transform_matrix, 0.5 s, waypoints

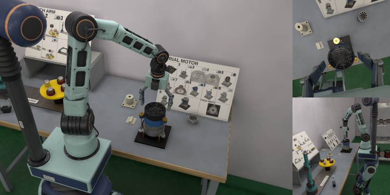R 343 -234 202, 1 0 -100, 1 -100 0, 119. Base. Camera -639 -455 1057, 75 21 -63, 29 -96 3
matrix: 1.000 0.006 0.007 0.343 0.006 -1.000 -0.003 -0.234 0.007 0.003 -1.000 0.202; gripper: 0.119
base: 0.000 0.000 0.000

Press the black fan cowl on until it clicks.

matrix: 1.000 0.005 0.006 0.343 0.005 -1.000 -0.002 -0.234 0.006 0.002 -1.000 0.202; gripper: 0.085
